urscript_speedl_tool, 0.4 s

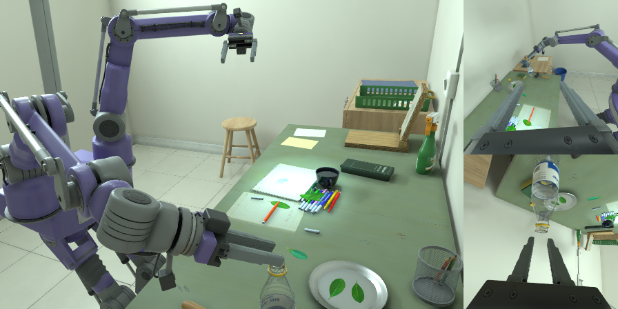R 42 379 462, 84 48 24, -27 0 96, 28. L 8 160 1116, -13 36 -93, -99 0 14, 80. Camera 617, -2 40 92, 100 6 0

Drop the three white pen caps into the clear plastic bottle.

speedl(in_tool([0.004, 0.034, -0.014, -0.05, 0.05, -0.18]), a=5) # right
rq_move(167) # right
speedl(in_tool([0.000, 0.000, 0.000, 0.00, 0.00, 0.00]), a=5) # left
rq_move(0) # left
